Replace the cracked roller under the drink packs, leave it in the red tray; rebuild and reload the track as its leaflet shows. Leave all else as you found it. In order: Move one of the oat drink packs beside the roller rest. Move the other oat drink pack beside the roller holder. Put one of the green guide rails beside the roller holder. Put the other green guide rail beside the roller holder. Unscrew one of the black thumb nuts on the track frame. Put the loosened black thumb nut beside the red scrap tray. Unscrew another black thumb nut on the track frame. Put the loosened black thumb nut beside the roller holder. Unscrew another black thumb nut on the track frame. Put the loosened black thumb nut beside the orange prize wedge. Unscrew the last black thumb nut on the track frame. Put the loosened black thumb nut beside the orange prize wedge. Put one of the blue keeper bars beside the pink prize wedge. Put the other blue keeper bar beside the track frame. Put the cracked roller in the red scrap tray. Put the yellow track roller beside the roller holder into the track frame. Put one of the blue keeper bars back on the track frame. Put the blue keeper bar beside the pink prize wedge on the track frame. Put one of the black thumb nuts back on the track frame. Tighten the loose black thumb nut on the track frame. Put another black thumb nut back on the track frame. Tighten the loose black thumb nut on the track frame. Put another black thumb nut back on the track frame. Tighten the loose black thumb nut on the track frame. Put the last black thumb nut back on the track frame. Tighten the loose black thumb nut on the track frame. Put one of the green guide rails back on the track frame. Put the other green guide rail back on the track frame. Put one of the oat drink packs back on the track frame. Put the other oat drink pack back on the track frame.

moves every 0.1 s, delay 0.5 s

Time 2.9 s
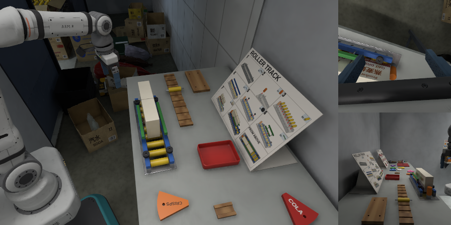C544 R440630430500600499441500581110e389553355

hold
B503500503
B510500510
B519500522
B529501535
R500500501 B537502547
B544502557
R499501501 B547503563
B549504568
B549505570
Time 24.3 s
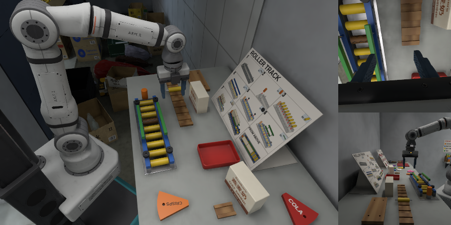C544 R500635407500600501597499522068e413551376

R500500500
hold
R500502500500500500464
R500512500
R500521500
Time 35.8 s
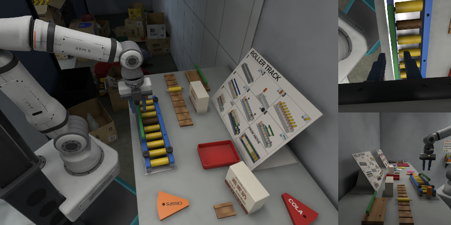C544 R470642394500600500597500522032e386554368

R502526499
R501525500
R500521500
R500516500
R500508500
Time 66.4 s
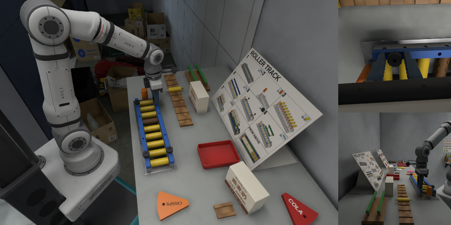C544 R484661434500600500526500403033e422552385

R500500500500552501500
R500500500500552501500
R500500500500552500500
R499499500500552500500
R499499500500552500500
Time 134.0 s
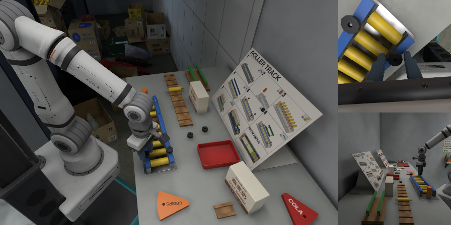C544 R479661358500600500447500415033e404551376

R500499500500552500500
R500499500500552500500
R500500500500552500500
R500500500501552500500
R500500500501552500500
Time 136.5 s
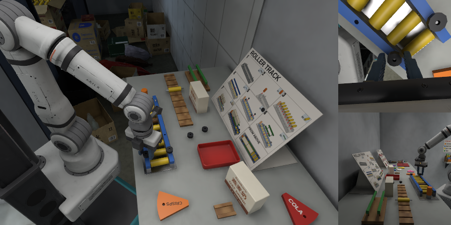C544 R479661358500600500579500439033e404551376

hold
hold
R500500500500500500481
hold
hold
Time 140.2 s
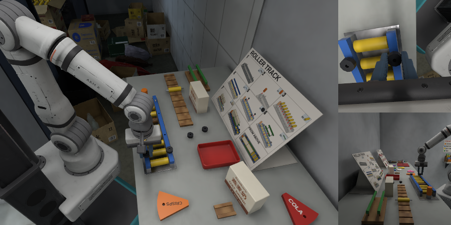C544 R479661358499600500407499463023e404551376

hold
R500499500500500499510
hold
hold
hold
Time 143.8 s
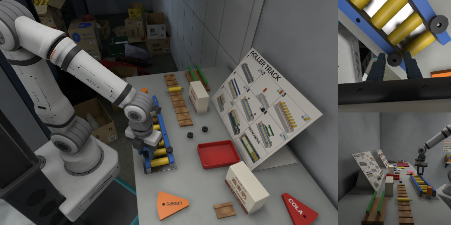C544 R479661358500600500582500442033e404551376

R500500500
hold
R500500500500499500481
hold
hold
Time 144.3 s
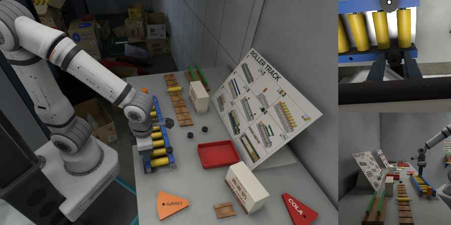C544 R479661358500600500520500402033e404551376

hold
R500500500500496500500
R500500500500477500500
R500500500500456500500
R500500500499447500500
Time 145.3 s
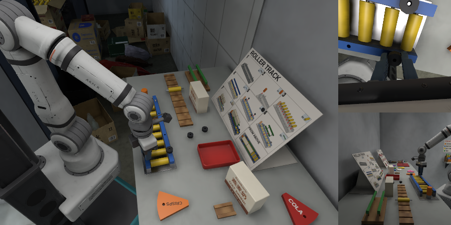C544 R479661358500600500568500426023e404551376

R501500500500444499500
R501500500499444499500
R501500500499445499500
R501500500500445499500
R501500500500445500500
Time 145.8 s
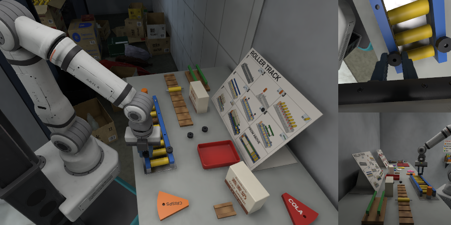C544 R479661358500600500598500522023e404551376

R501500500500445500500
R501500500500444499500
R501500500500444499500
R501500500500445499500
R501500500499445499500
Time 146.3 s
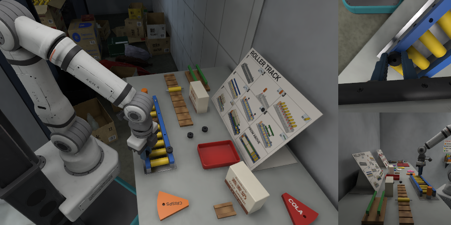C544 R479661358500600500530500595023e404551376

R501500500499445500500
R501500500500444500500
R501500500500444499500
R501500500500445499500
R501500500500445499500
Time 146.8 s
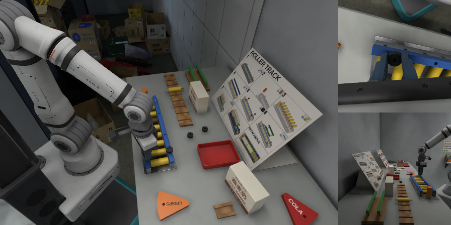C544 R479661358500600500432500574023e404551376

R501500500500445499500
R501500500500444499500
R501500500500448499500
R500500500500468499500
R500500500500489499500
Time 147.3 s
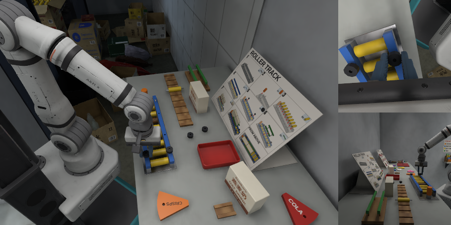C544 R479661358499600500402499478023e404551376

hold
hold
R500500500500500499510
hold
hold
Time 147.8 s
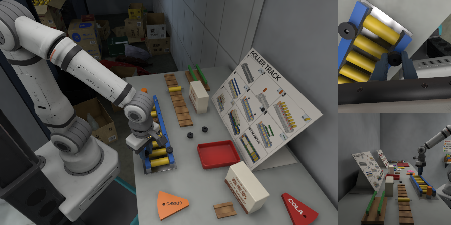C544 R479661358499600500440500420023e404551376

hold
hold
hold
R501499500500512500500
R501499500500532500500
R500500500500547500500
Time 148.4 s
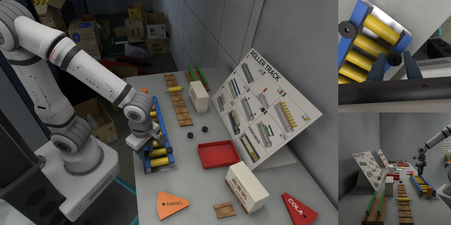C544 R479661358500600500440500420033e403551376

R499500500501552500500
R500500500501552500500
R500500500500552500500
R500500501500552500500
R500500501500552500500
R500500500501552500500
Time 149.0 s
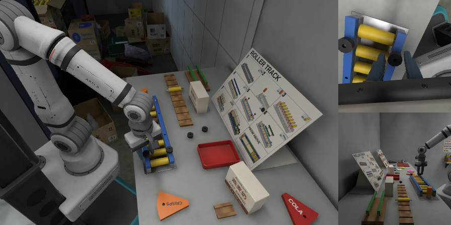C544 R479661358500600500408500460033e403551377

R500500500501551500500
R500500500500551500500
R500500500500552501500
R500500500501552500500
R500500500501552500500
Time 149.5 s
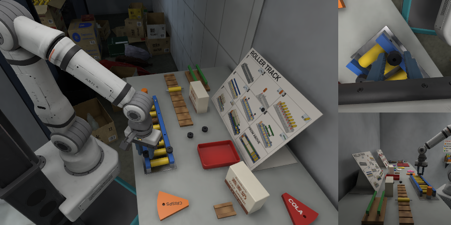C544 R479661358500600500416500554033e403551376

R500499500500552500500
R501499500500552500500
R500500500500552500500
R500500500501552500500
R500500500501552500500
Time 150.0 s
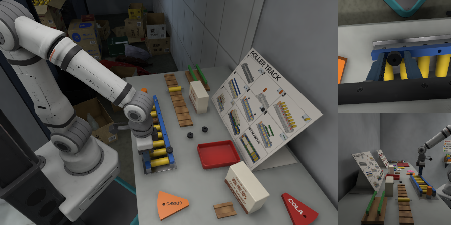C544 R479661358500600500498500600033e403551376

R500500500500552500500
R500500500500552500500
R500500500500552500500
R500500500500552500500
R500500500500552500500
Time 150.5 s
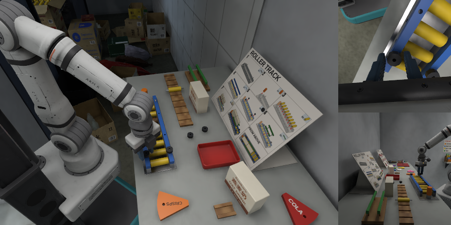C544 R479661358500600500582500557033e403551376

R500500500501552500500
R500500500501552499500
R500500500500552500500
R500500500500551500500
R500500500500540500500
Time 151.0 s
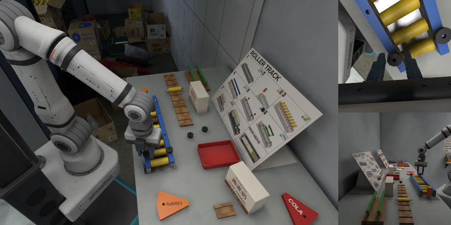C544 R479661358500600500593500463033e404551376

R500499500500520500500
hold
R500500500
hold
R500500500500499500481
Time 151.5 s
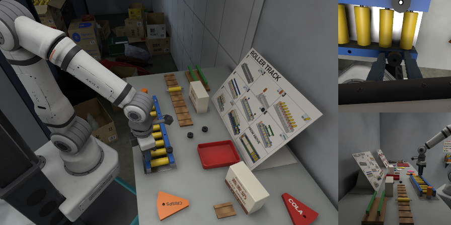C544 R479661358500600500524500403033e403551376

hold
R500500500500500500500
hold
hold
hold
R500500500500488500500
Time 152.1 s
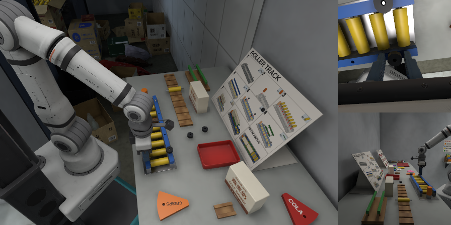C544 R479661358500600500515500401030e403551376

R500500500500465500500
R500500500500450500500
R500500500499445500500
R500500500499445500500
R500500500500445500500
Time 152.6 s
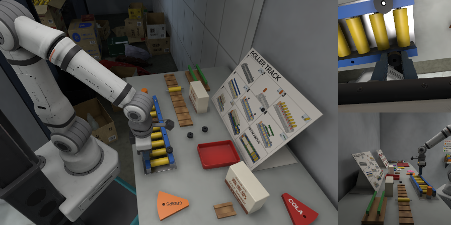C544 R479661358500600500521500402023e403551376

R500500500500444500500
R500500500499444500500
R500500500499445499500
R501500500500445499500
R501500500499444500500
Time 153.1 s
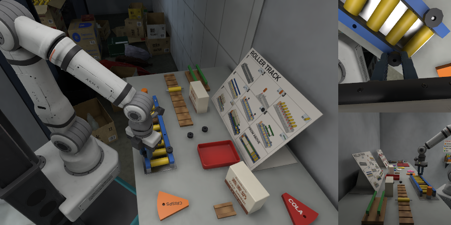C544 R479661358500600500594500465023e404551376

R501500500499444500500
R501500500500445499500
R501500500500445499500
R501500500500444500500
R501500500500444500500
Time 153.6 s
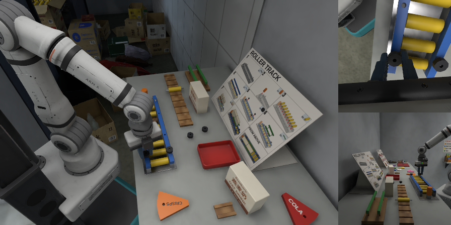C544 R479661358499600500577500564023e404551376

R501500500500445499500
R501500500500445499500
R501500500499444499500
R501500501500444499500
R501500501500445500500
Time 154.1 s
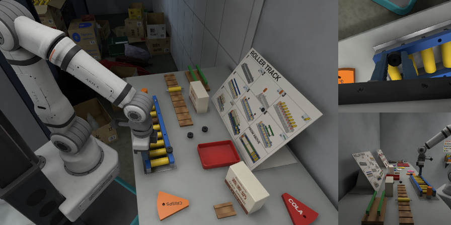C544 R479661358499600500483500599023e404551376

R501500501499445499500
R501500501500445499500
R501500501500445500500
R500500501500444499500
R500500501500444499500
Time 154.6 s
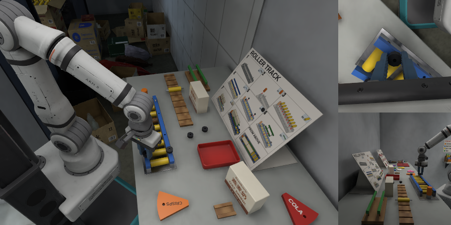C544 R479661358499600500406499535023e404551376

R500500501500457500500
R500500501500480500500
R500500501500495500500
hold
hold
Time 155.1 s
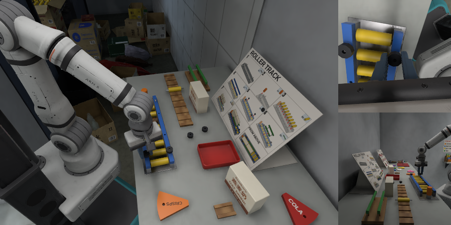C544 R479661358500600500423500436023e403551376

R500500501500501500510
hold
hold
hold
R500500500500512500500
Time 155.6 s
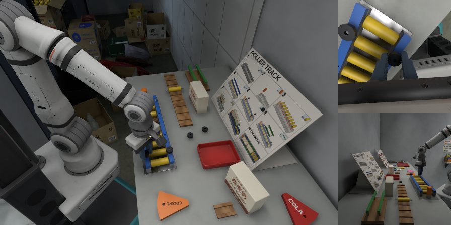C544 R479661358500600500436500423023e404551376

R500500500500532500500
R500500500500547500500
R500500500500552500500
R500499500500552500500
R500499500500552500500
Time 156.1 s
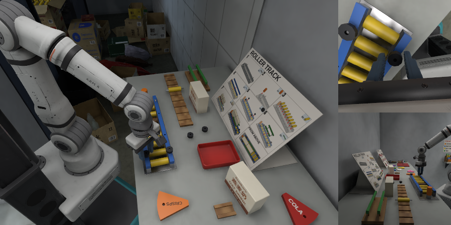C544 R479661358500600500431500428033e403551376

R500500500500552500500
R500500500500552500500
R500500500500552500500
R500500500500552499500
R500500500501552499500
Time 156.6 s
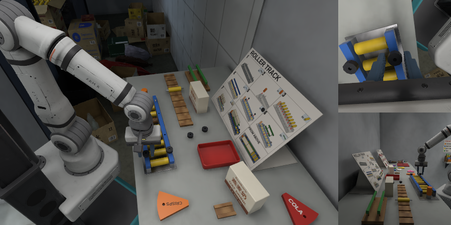C544 R479660358500600500401500513033e403551376

R500500500501552500500
R500500499500552501500
R500500500500551500500
R500500500500551500500
R500500500501552500500
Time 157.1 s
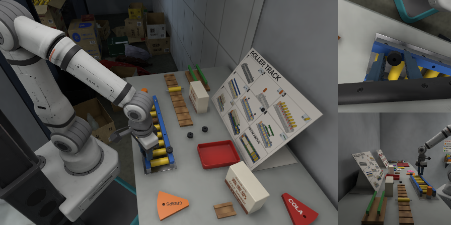C544 R479661358500600500456500590033e403551377

R501500500501552500500
R500499500500552500500
R500499500500552500500
R500500500500552500500
R500500500500552500500
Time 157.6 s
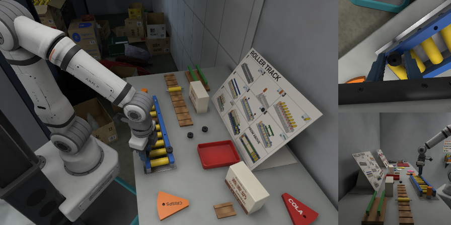C544 R479661358500600500550500587033e403551376

R500500500500552500500
R500500500500552499500
R500500500501552499500
R500500500501540500500
R500500500500519500500
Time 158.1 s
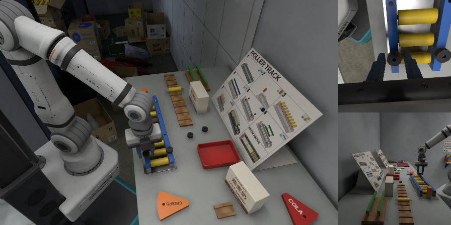C544 R479660358500600500600500507033e403551376

hold
R500500501500500500500
R500500500
R500500500500500500481
hold
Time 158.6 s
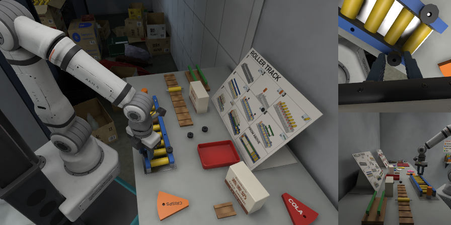C544 R479661358500600500577500436033e403551376

hold
hold
hold
hold
R500499500500488500500
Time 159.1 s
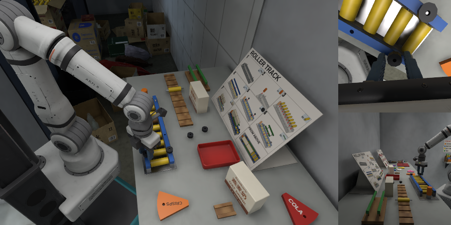C544 R479661358500600500577500436031e403551376

R500499500500467500500
R500499500500453500500
R500499500499449500500
R500499500499448500500
R500499500500448500500
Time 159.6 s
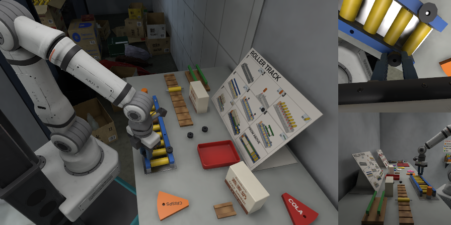C544 R479661358500600500581500442023e403551376

R501499500499448500500
R501499500499448500500
R501499500500448500500
R501499500500448500500
R501499500500448499500
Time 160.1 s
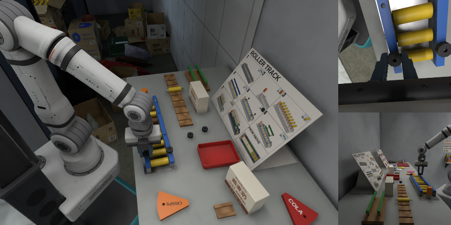C544 R479661358500600500595500531023e403551376

R501499500500448499500
R501499500499448500500
R501499500499448499500
R501499500500448499500
R501499500500448500500
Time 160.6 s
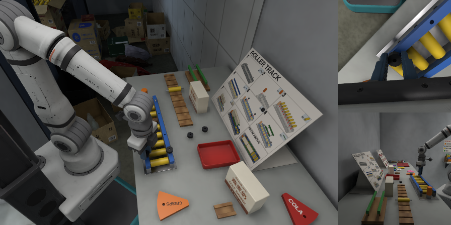C544 R479661358500600500527500596023e403551376

R501499501499448499500
R501499501500448499500
R501499501500448500500
R501499501500448500500
R501499501500448499500
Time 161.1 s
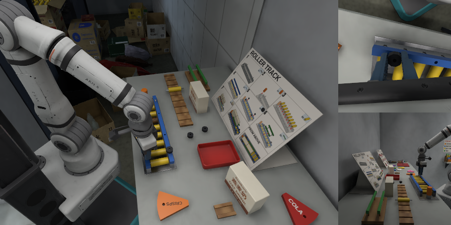C544 R479661358499600500435499576023e404551376

R501499501500448499500
R500499501500448500500
R500498501500448500500
R500498500500460500500
R500499500500481500500
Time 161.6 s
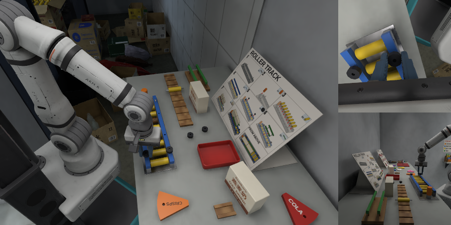C544 R479660358500600500401500488023e403551376

R500500500500495500500
hold
hold
R500487500500508500500
R502474499500518500500
